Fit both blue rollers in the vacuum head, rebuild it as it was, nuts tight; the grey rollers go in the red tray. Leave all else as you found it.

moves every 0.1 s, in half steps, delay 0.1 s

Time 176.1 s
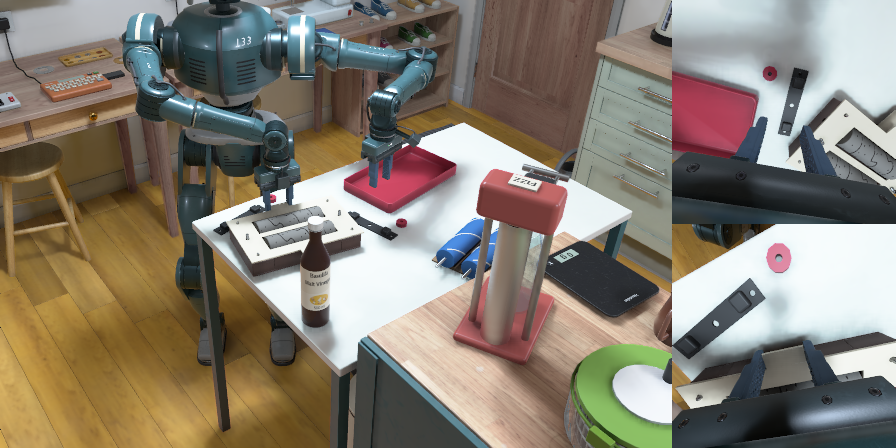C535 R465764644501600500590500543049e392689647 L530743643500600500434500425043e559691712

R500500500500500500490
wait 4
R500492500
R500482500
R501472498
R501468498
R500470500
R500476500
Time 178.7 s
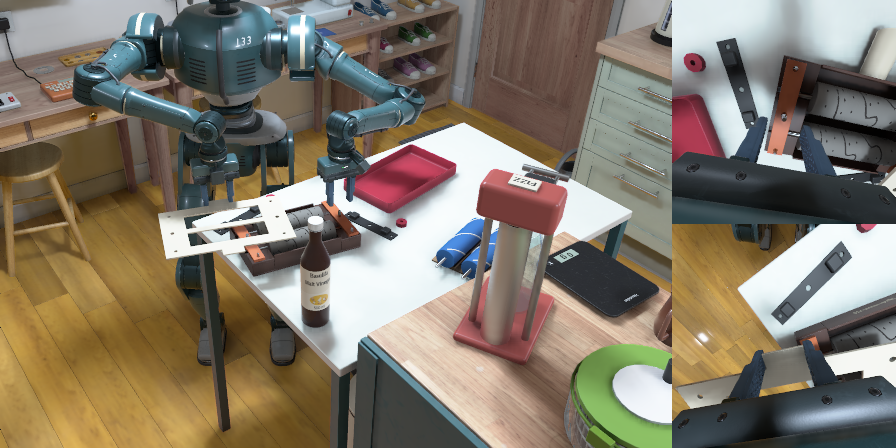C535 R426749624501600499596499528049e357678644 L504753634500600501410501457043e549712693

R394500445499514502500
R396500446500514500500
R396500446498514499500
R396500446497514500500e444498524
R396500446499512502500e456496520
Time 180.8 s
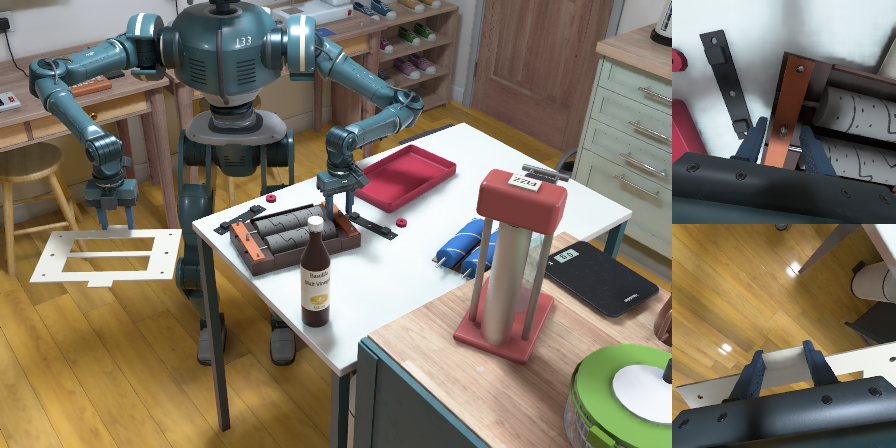C535 R373749597500600499600500506049e327680655 L504764634500600501410500456043e548715694

hold
L500500500500500500460
L500500500500500500460
L500500500500500500460
L500500500500500500466
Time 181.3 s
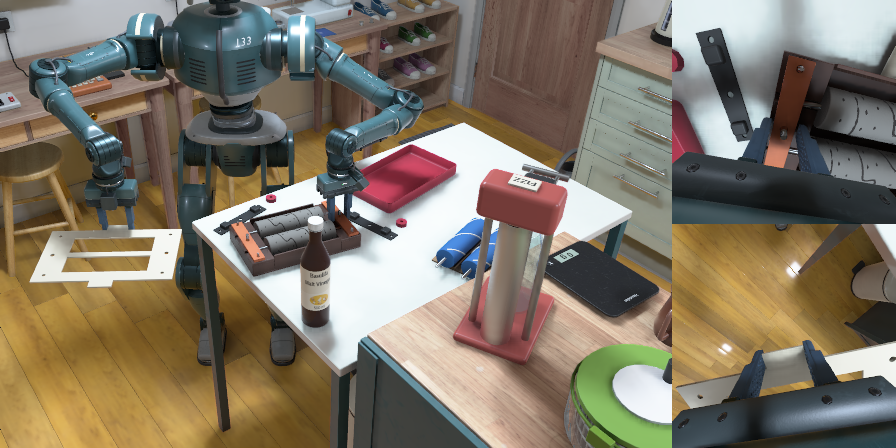C535 R373749597500600499600500506049e327680655 L504765634500600501410500456029e548715694

hold
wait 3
L500488500
L500474500
L500460500
L502456501
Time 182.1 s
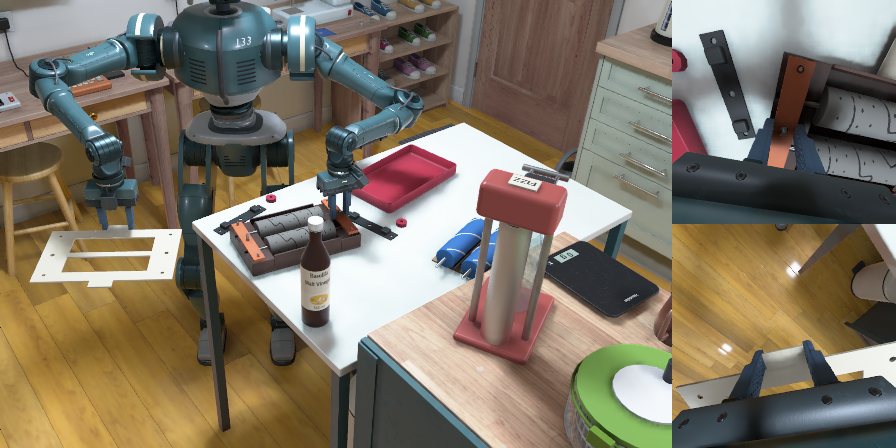C535 R373749597500600499600500506049e327680655 L504762634500600500410500457027e549714694

L511460495500498500500
L524468487500492500500
L551480470500482500500
L576488455500474500500
L593494445498468499500
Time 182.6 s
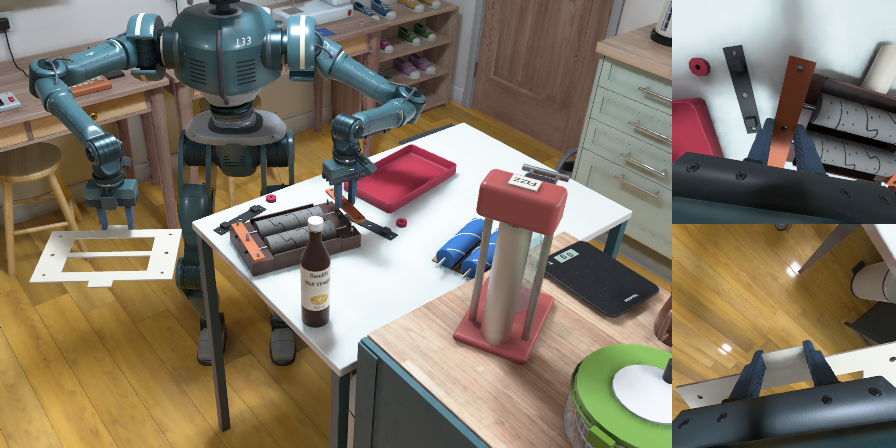C535 R373749597500600499600500506049e327680655 L509753631500600501413501451027e550711693

L598500444498466499500
L595514445498466499500
L585532452498470499500
L559560466498480499500
L533578481498490499500
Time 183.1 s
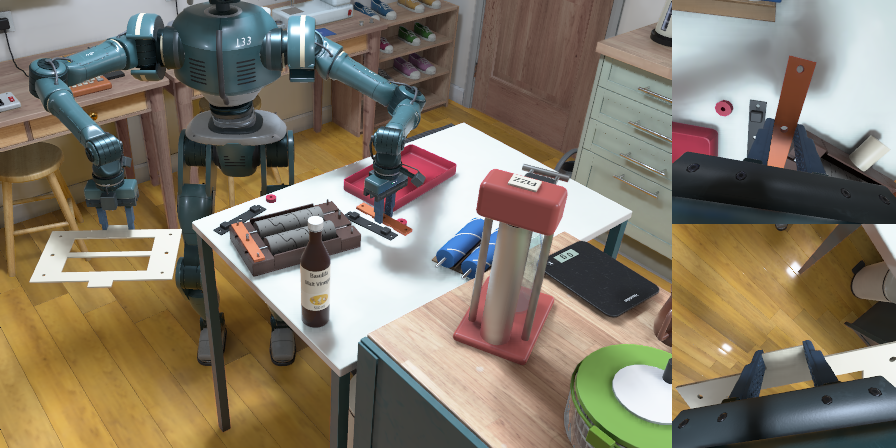C535 R373749597500600498600500506049e327680655 L533756617500600501431500428027e549710690

L513572492
L502548497
L500524500
hold
hold
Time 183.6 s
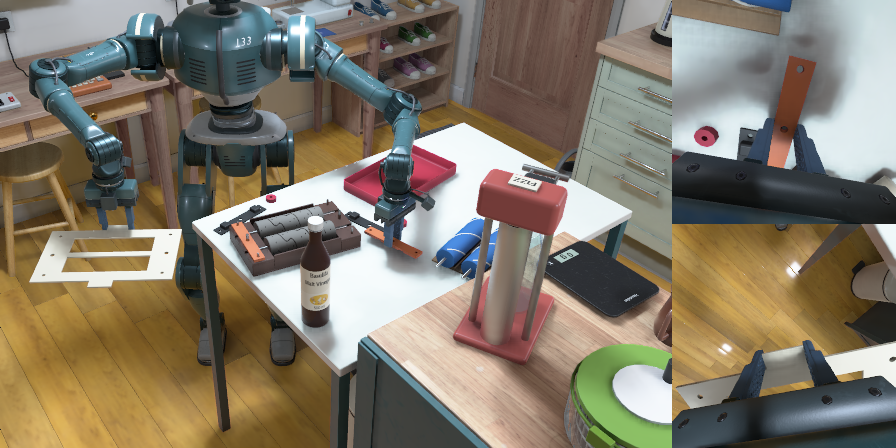C535 R373749597500600499600500506049e327680655 L537770614500600500434500425027e546714689

hold
L499508502500498500500
L499518502
L497524500
L500522500
L500512500
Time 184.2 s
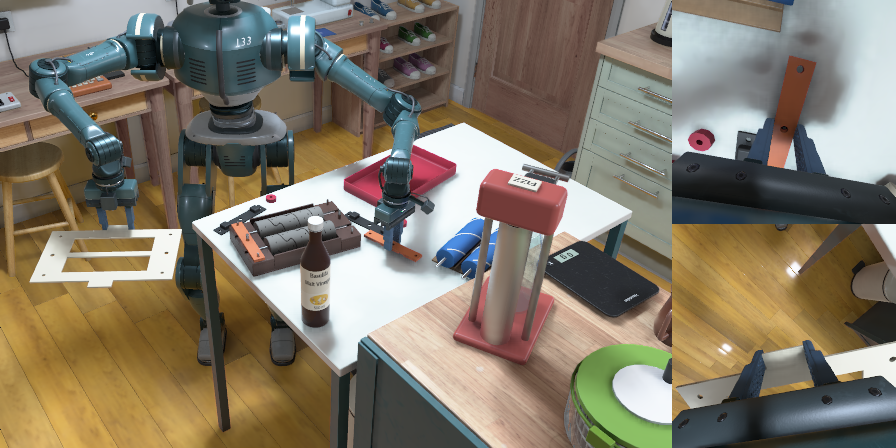C535 R373749597500600499600500506049e327680655 L537773615500600500435500424027e546715690

L500504500
hold
hold
L500502500500500500517
hold
hold
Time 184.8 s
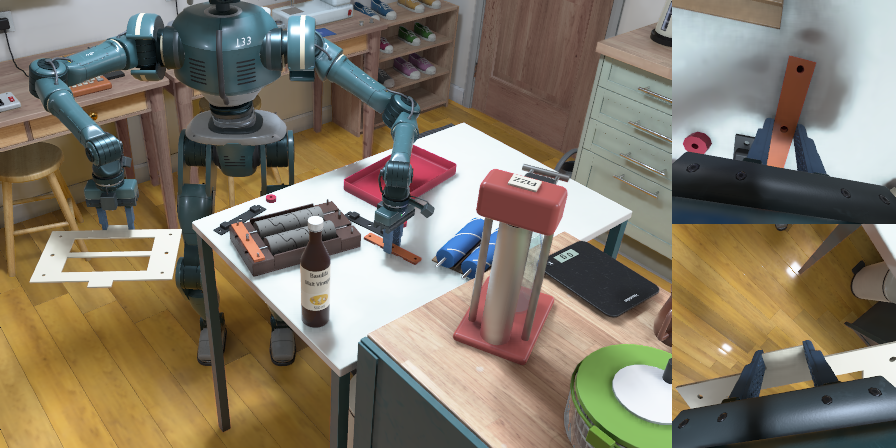C535 R373749597500600499600500506049e327680655 L537775615500600501435501424032e546716689

hold
L500498500
hold
L500492500
L500478500
L500456500
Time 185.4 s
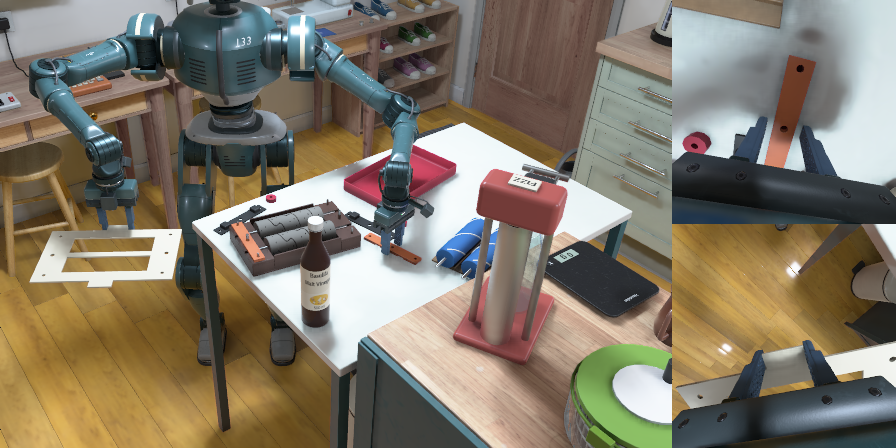C535 R373749597500600499600500506049e327680655 L537775615500600501435501424044e546716689

L500430500
L494410501500506500500
L483402500500518500500
L462418498501540498500
L439448496501568498500
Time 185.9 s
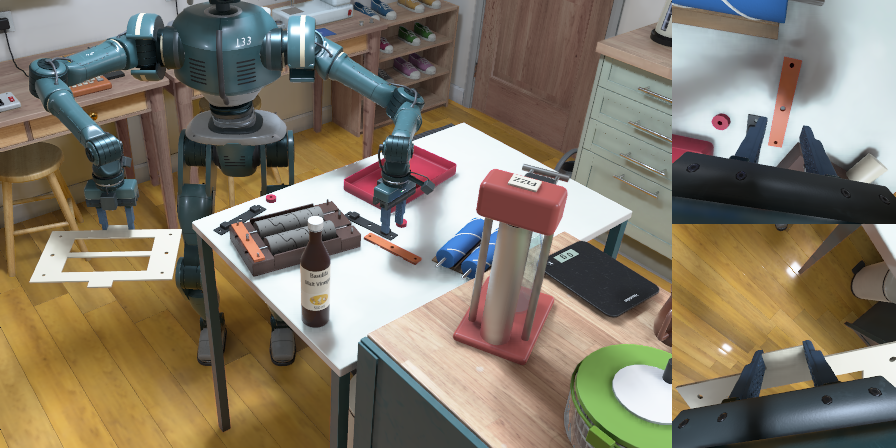C535 R373749597500600499600500506049e327680655 L536756615500600500430500428044e548710689

L420476492502590501500
L411492491502600501500
L408500491500604500500
L407502493500606500500
L407500493500606500500
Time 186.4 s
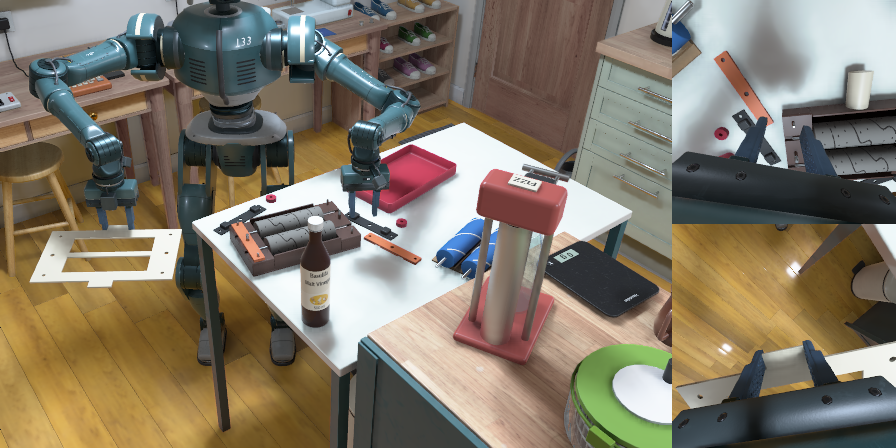C535 R373749597500600499600500506049e327680655 L515748613501600501400501498044e544709681

L406500490500606500500e471492458
L408500491502606501500e471484458
L408500491500606503500
L408500491499604502500
L408502491499604502500
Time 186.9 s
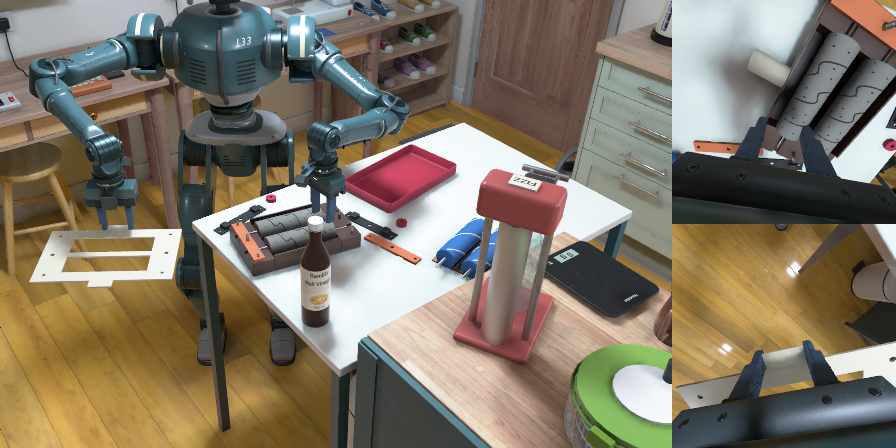C535 R373749597500600498600500506049e327680655 L491748611501600501443500582044e535708670

L408500491500604500500
L406500490500606500500
L408500491500606500500
L410500493500606503500
L413502492500602503500
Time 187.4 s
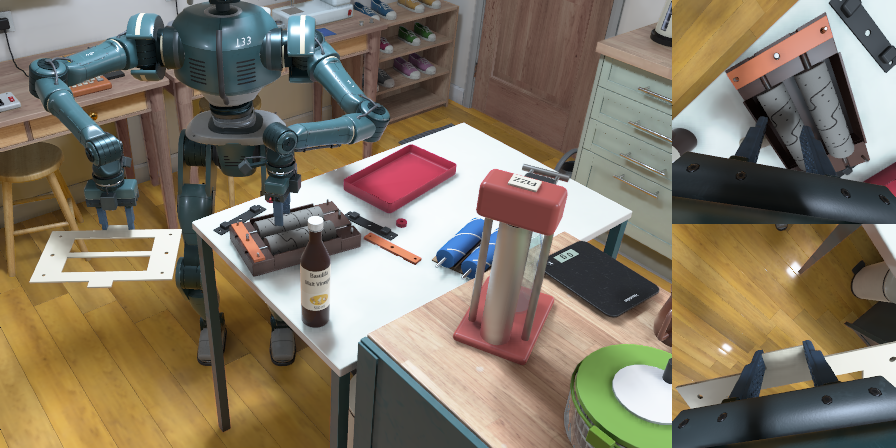C535 R373749597500600499600500506049e327680655 L466748608501600500534499594044e521707658

L415508492499596502500
L433516494500576500500
L459522496500546500500
L482522497499522502500
hold
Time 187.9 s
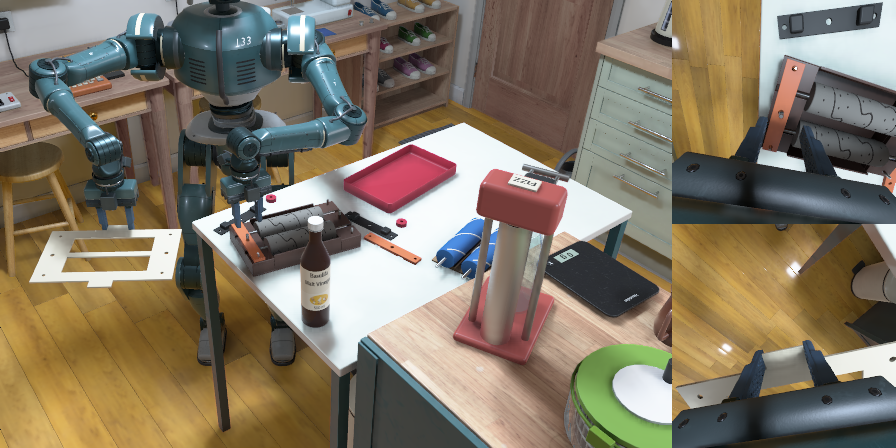C535 R373749597500600499600500506049e327680655 L447751607501600501589499546044e508705651

hold
hold
L500500500
L500506500
L501518498
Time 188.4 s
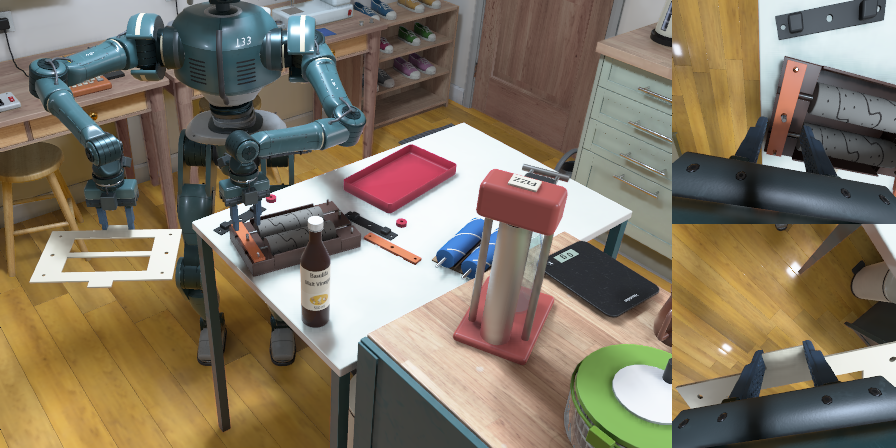C535 R373749597500600499600500506049e327680655 L447753607500600500590500543044e508706651

L501532498
L501542498500502497500
L501544498
L500538500500500500500
L500524500
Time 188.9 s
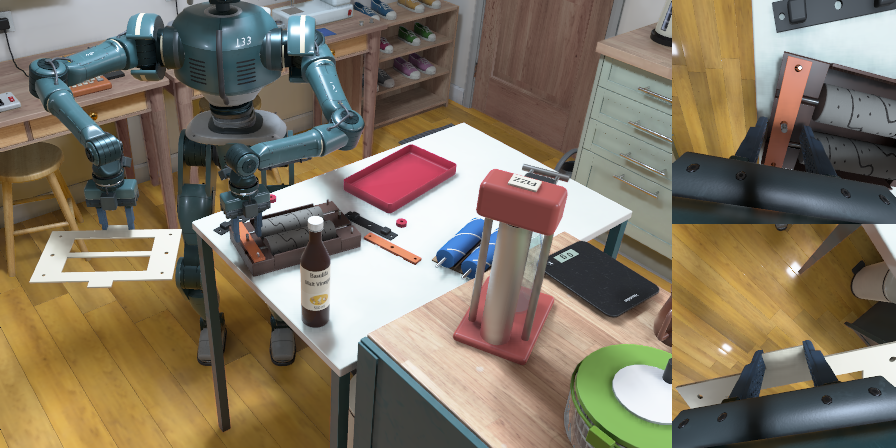C535 R373749597500600499600500506049e327680655 L447762606501600500590499543044e507709652

L500512500
hold
hold
L500498500500500500460
L500500500500500500460
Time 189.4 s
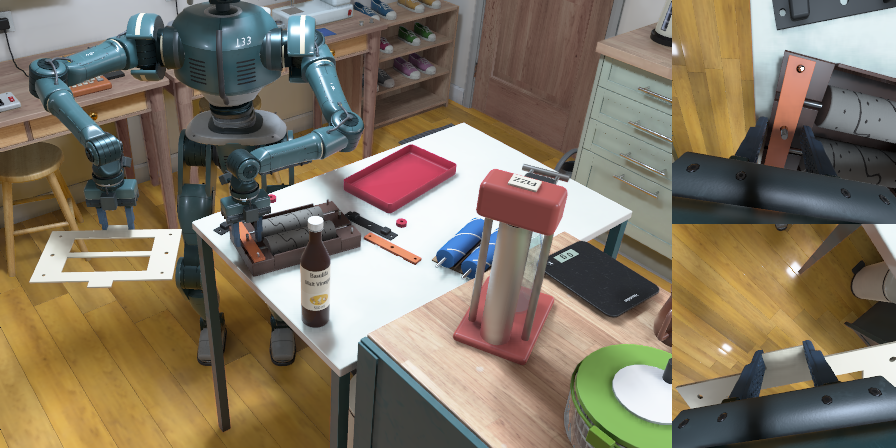C535 R373749597500600499600500506049e327680655 L447764607501600501590499543044e507711652

L500500500500500500460
L500500500500500500467
hold
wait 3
L500486500
L500470500
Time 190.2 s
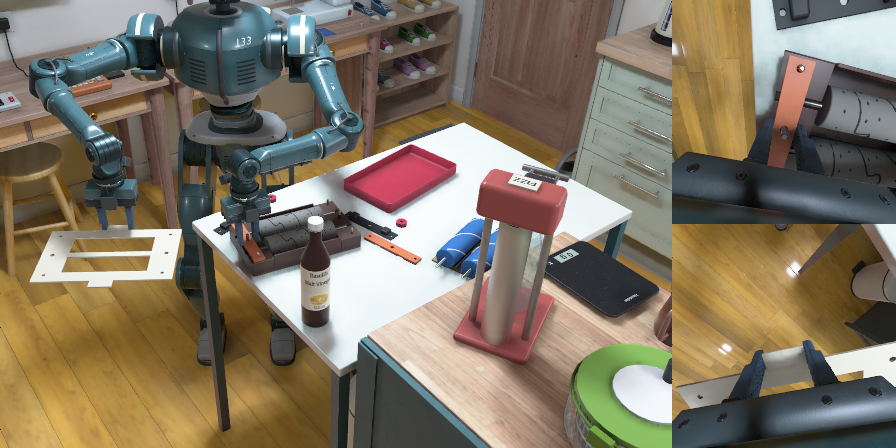C535 R373749597500600499600500506049e327680655 L447764606501600501590499543027e507711652

L500456500
L502452501500498500500
L516460502500486500500
L536472501500472500500
L562484502500450500500e544506521
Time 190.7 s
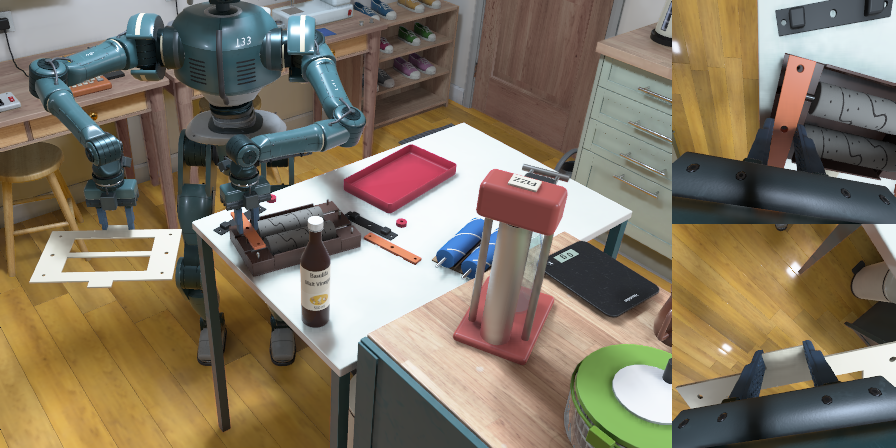C535 R373749597500600499600500506049e327680655 L448755607501600500588499547027e508706652

L584492503500430500500
L595500501500420500500
L598500496500418500500
L593500490501418498500
L593498483501418498500
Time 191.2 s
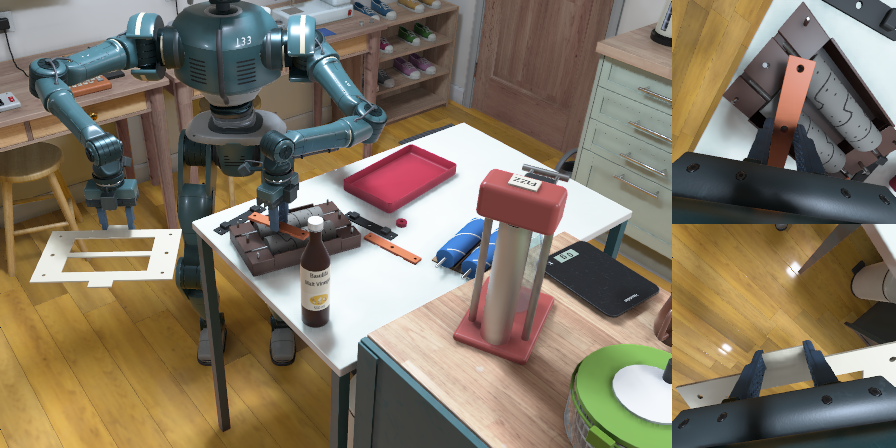C535 R373749597500600499600500506049e327680655 L469752606500600500546500589027e522707659

L591500476500418500500
L590500473500418500500
L587500466498420499500
L587500461498420499500
L583508456498422499500
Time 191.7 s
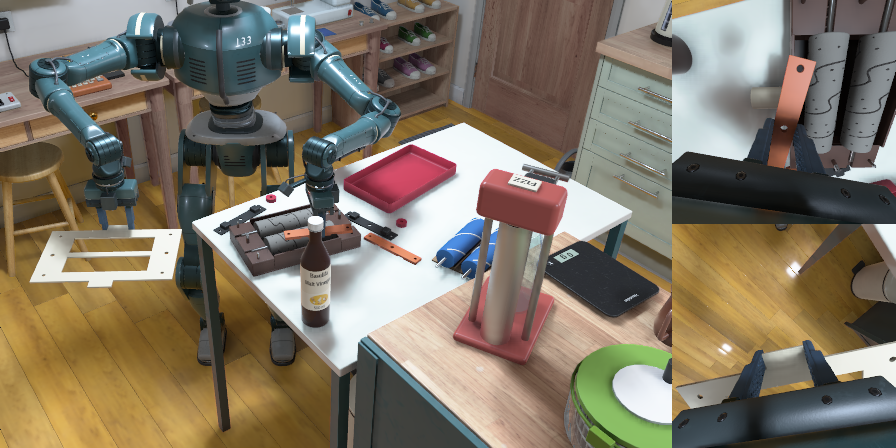C535 R373749597500600499600500506049e327680655 L493753600501600501473500596027e530706664

L576524455500426500500
L554554465500446500500
L533578477498466499500
L514574490498486499500
L504552498
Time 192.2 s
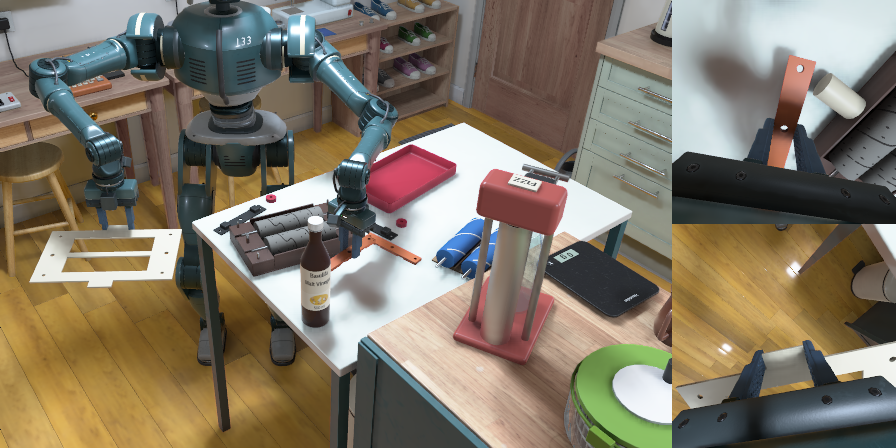C535 R373749597500600498600500506049e327680655 L510763590501600501426500567027e528708663

L500528500
hold
L497500500
hold
L500500500
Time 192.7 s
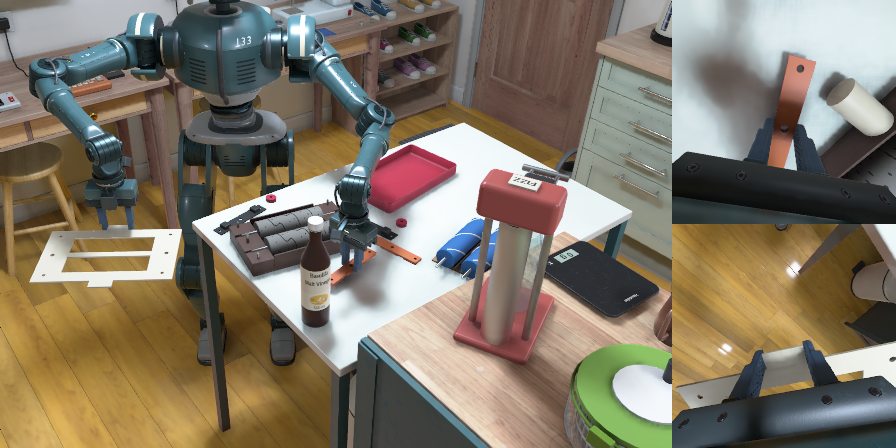C535 R373749597500600499600500506049e327680655 L510770590501600500425500566027e527711663

L502510501
L500518503500498500500
L500522503
L500520500
L500512500
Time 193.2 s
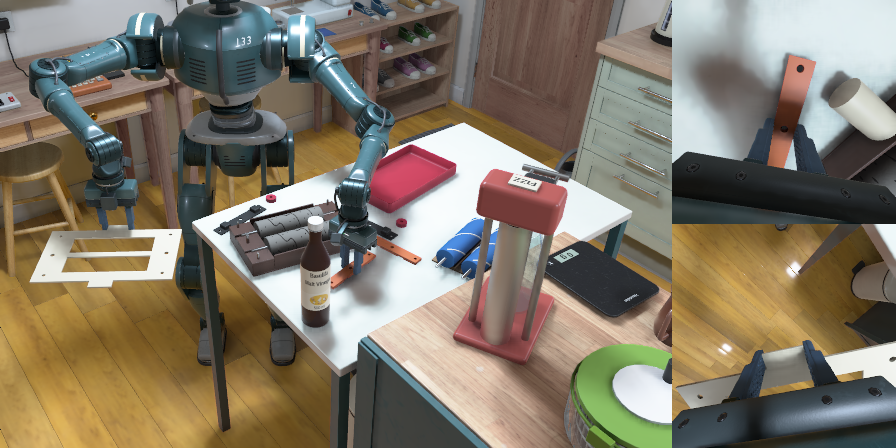C535 R373749597500600499600500506049e327680655 L510773590501600501424500565027e526712664

hold
hold
L502500501500500500517
hold
L500500500
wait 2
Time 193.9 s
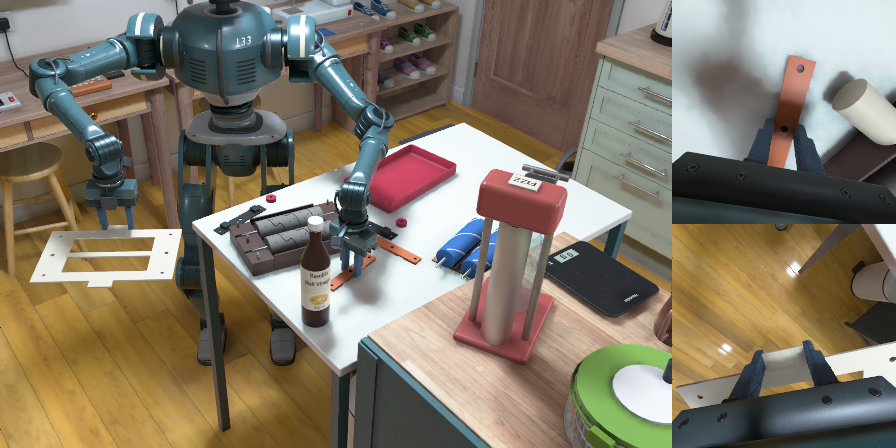C535 R373749597500600499600500506049e327680655 L510775590501600501424500565027e526712664

hold
hold
hold
L500498500500500500515
L500484500
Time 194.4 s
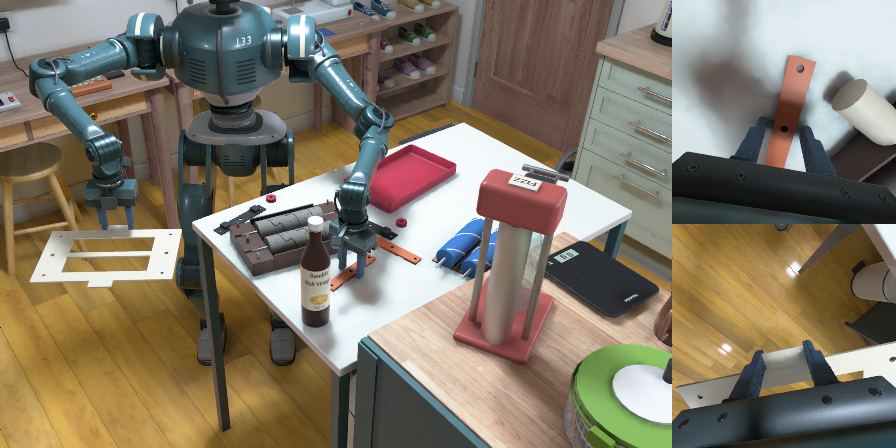C535 R373749597500600499600500506049e327680655 L510775590501600501424500565044e526712664

L500466500
L500436500
L496410502
L488392506500504500500e514468498
L474392513500508500500e509470494
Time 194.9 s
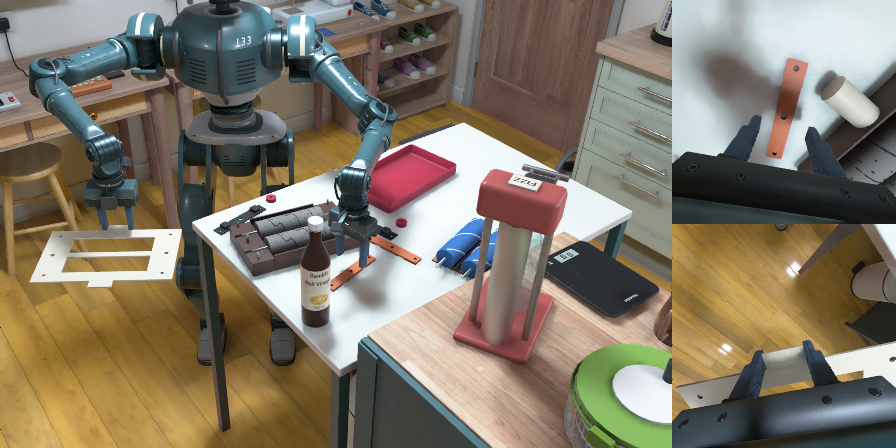C535 R373749597500600499600500506049e327680655 L510762590501600500424500565059e528708663

L443422526500518500500e503482495
L412454538500526500500e497500498
L390484547503532500500e487510494
L384498550503534500500e484504488
L382506549502534501500e480496483
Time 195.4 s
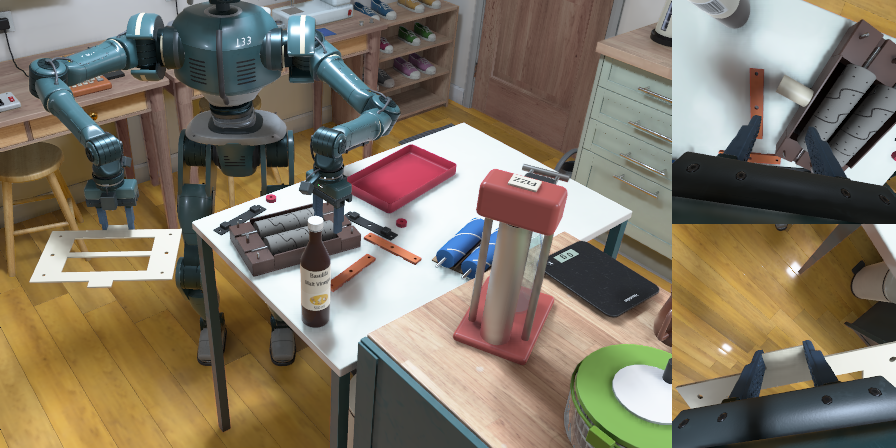C535 R373749597500600499600500506049e327680655 L493744598501600500437501578059e529705663

L393510547502532501500e474502482
L425520533502522501500
L460526518502512501500
L485520507
L496508502
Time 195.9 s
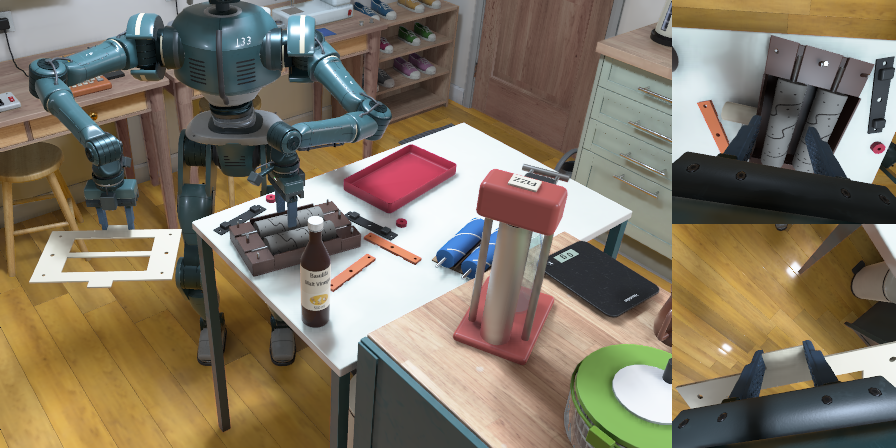C535 R373749597500600499600500506049e327680655 L471748608501600500457500590059e524706659

hold
hold
L500514500
L500528500
L501544498
L501552498
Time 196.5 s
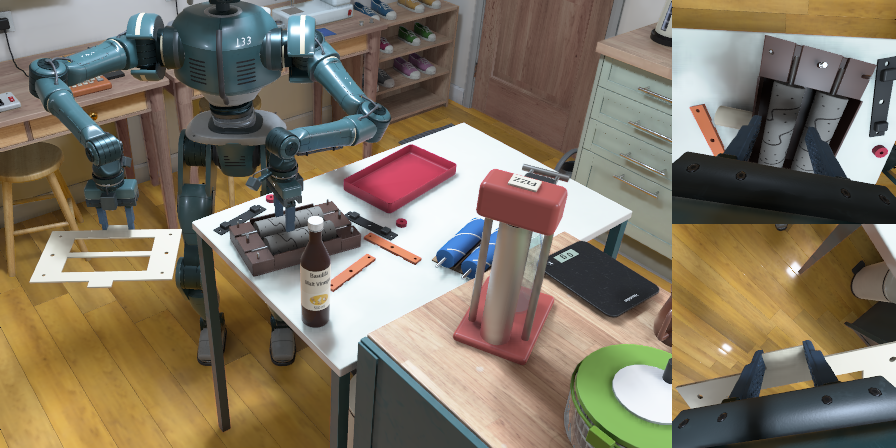C535 R373749597500600499600500506049e327680655 L470752608501600501457500590059e523708660

L500556500
L500554500
L500546500
L500536500
L500520500
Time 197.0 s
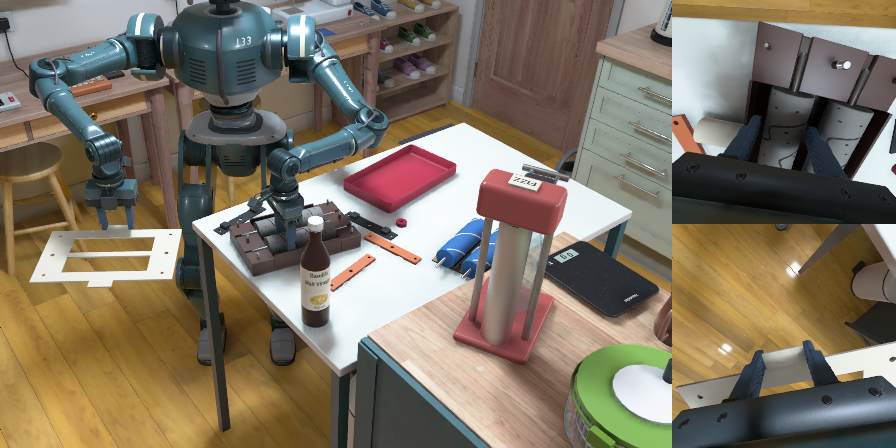C535 R373749597500600499600500506049e327680655 L470765608501600501457500590059e523713662

hold
L500500500
L500498500499500502492
L500500500
hold
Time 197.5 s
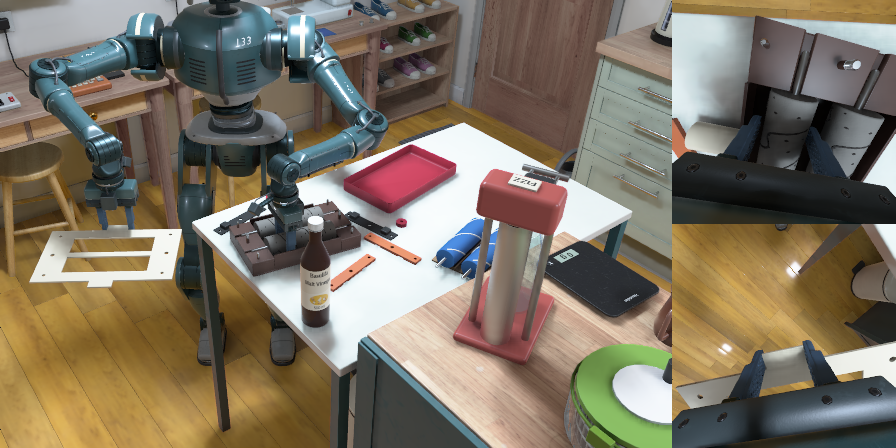C535 R373749597500600499600500506049e327680655 L470768608500600500457500590057e523714662

L500502500500500500492
hold
L500502500501500498492
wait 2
L500488500
L500472500
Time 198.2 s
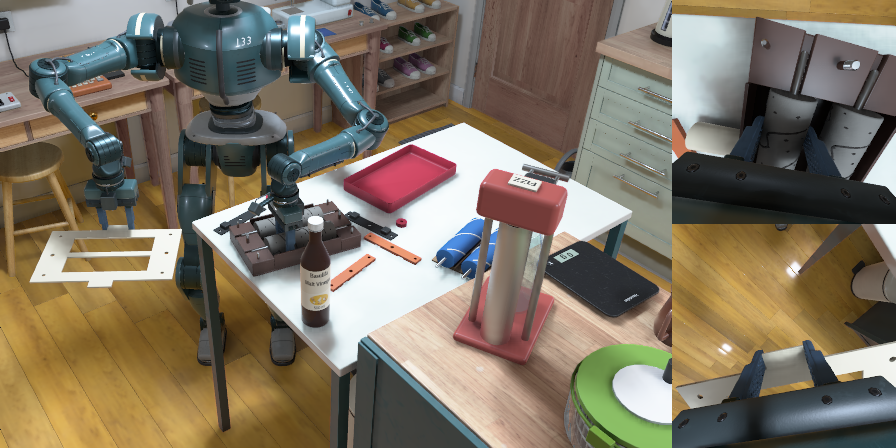C535 R373749597500600499600500506049e327680655 L470768608500600500457500590050e523714662

L500456500
L502448501
L503442502
L510440510
L533450533500496500500
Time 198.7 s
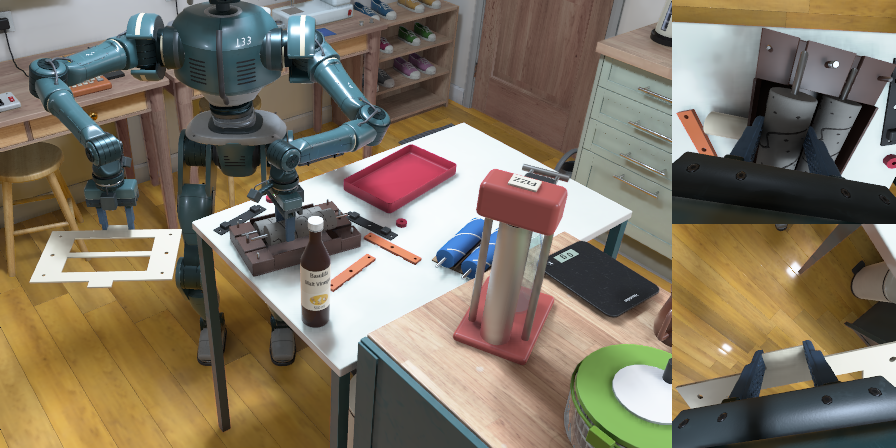C535 R373749597500600499600500506049e327680655 L470757608501600500457500590050e524710661

L561462556500492500500
L581480572500488500500
L588494580500486500500
L592500585503486500500
L594500586503486500500
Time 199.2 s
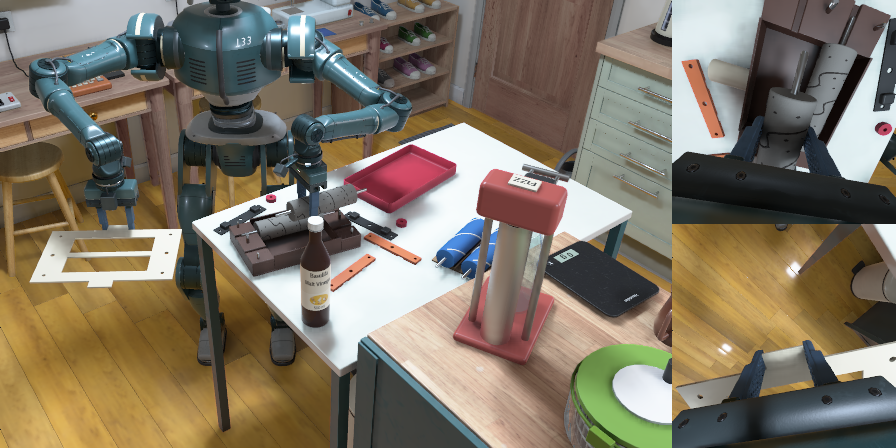C535 R373749597500600499600500506049e327680655 L486749622500600499450501587050e540706674

L594500586501486498500
L592500585500486500500
L590500584500486500500
L592498582501486498500
L592498582501486498500
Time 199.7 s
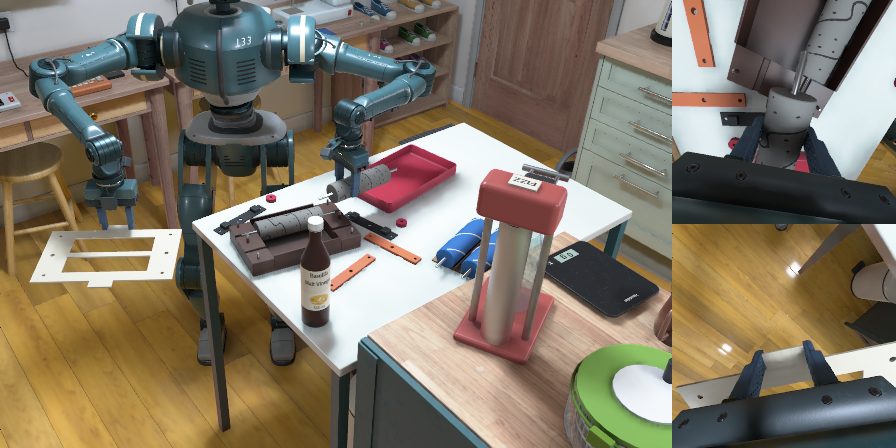C535 R373749597500600499600500506049e327680655 L511749644500600499439501580050e557694704

L592498582500486500500
L588498580500488500500
L583498573500488500500
L562498554501490498500
L542500534501494498500
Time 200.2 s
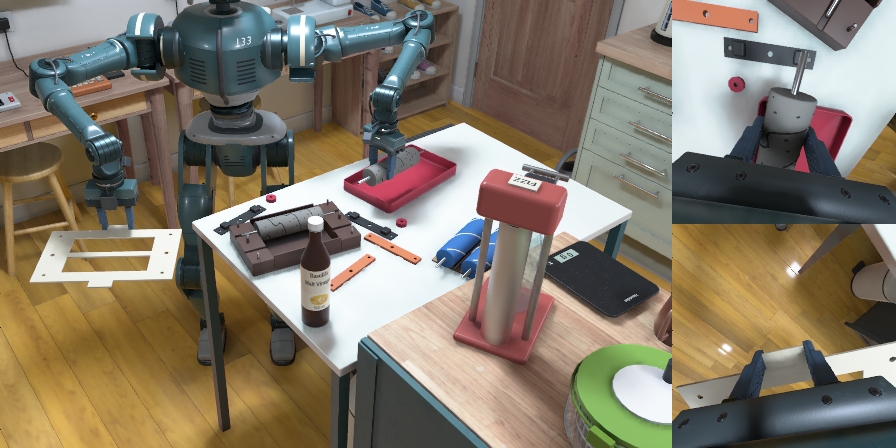C535 R373749597500600499600500506049e327680655 L534749665500600499431500572050e558670733

L520500517
hold
hold
hold
L510508510
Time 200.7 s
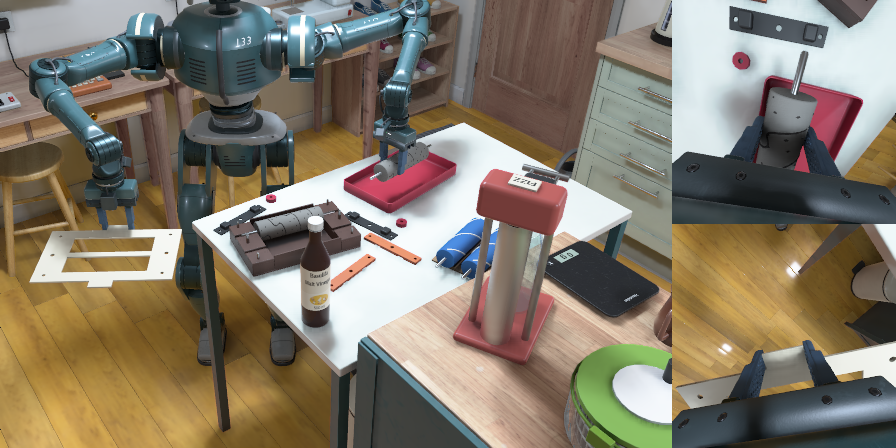C535 R373749597500600499600500506049e327680655 L540749670501600500429500570050e556666738

L521518522
L537530541
L545540551
L539546545
L526548528501500498500
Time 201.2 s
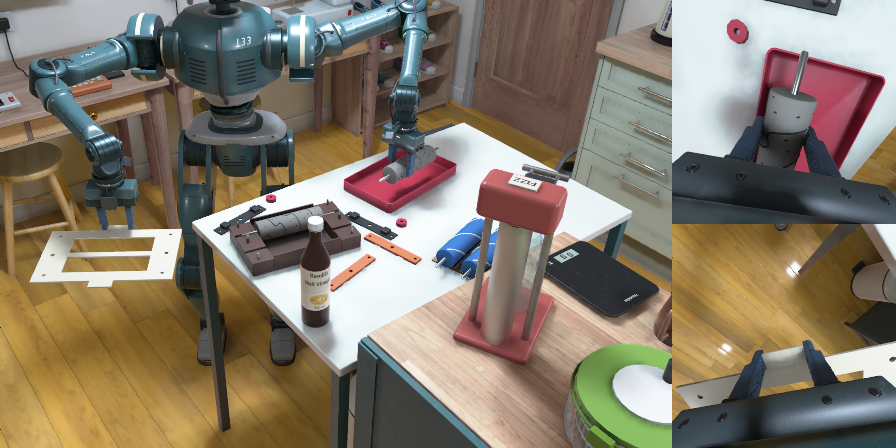C535 R373749597500600499600500506049e327680655 L548757679500600500429500570050e554662743

L512548514
L505548506
L502544501
L500536500
L500520500
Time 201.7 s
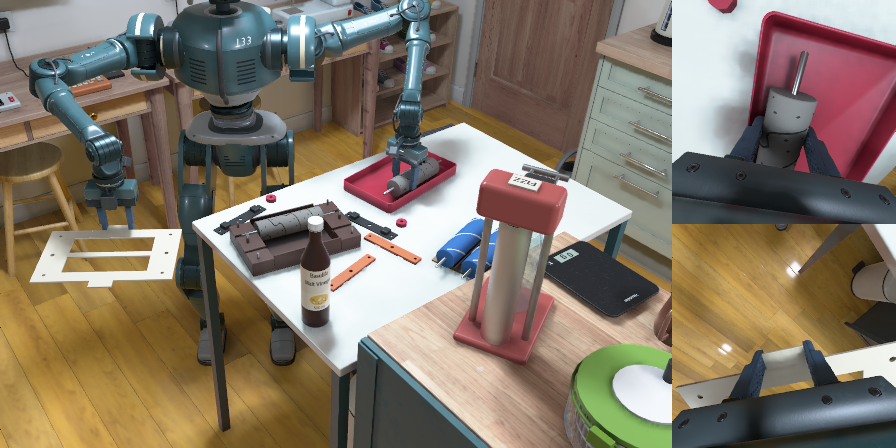C535 R373749597500600499600500506049e327680655 L550769681501600501429500571050e555664739

hold
hold
hold
L500504500500500500510
L500504500500500500508
hold
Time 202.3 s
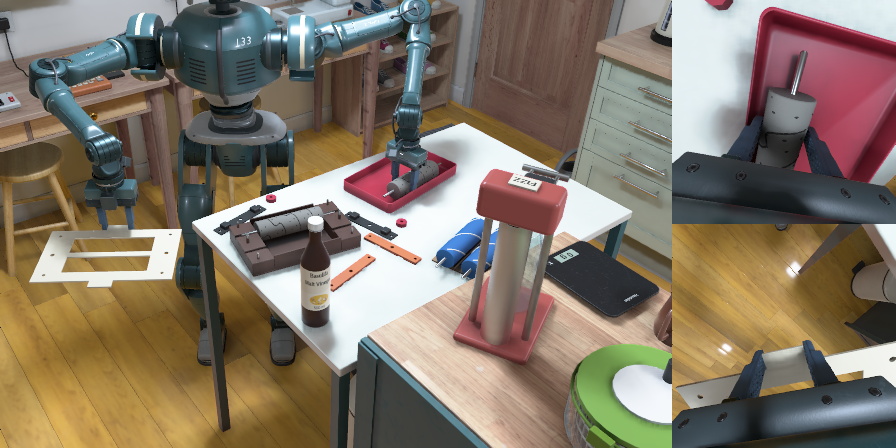C535 R373749597500600499600500506049e327680655 L550771681500600500429500571058e556665738

hold
L500490500
L500478500e496496517
L500464500
L500456500
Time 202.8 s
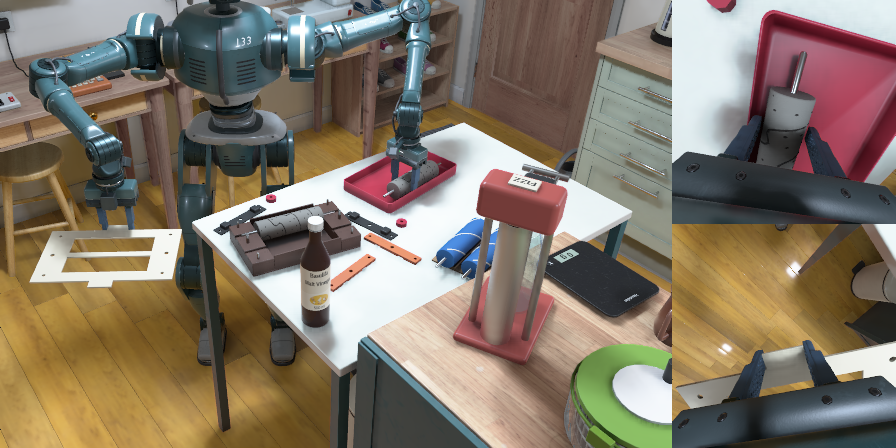C535 R373749597500600499600500506049e327680655 L550768681501600500429500571058e555665739

L500442497
L501426491
L508422471498498499500
L517434441498496496500
L526458411496496495500
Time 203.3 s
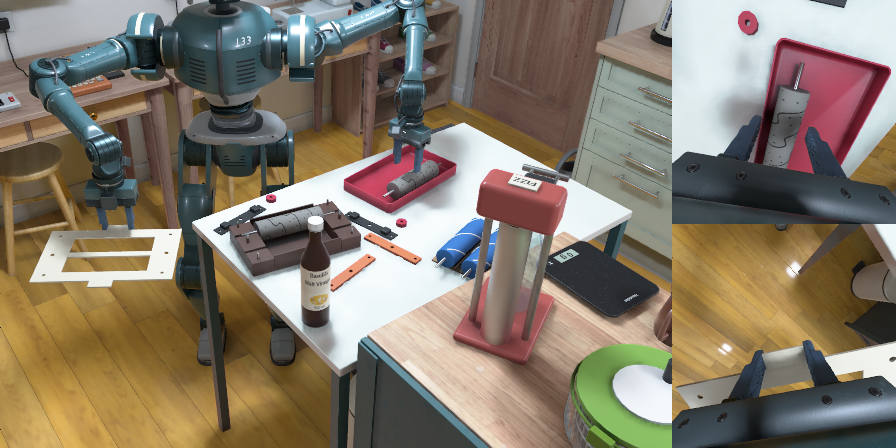C535 R373749597500600498600500506049e327680655 L552750677502600500428502570058e552660745

L535482392495496494500
L537496382495494494500
L538500377493494493500
L538500377493494493500
L539500378494494491500
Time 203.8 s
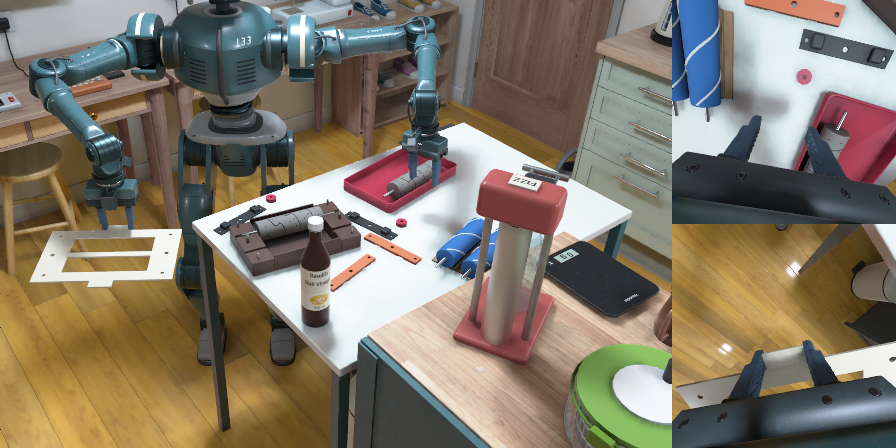C535 R373749597500600498600500506049e327680655 L560747648507600495425509566058e559675727

L539500378494494491500
L539500378491496491500e481572396
L538502380491496491500e470554390
L538506385493494493500
L530516409495496494500
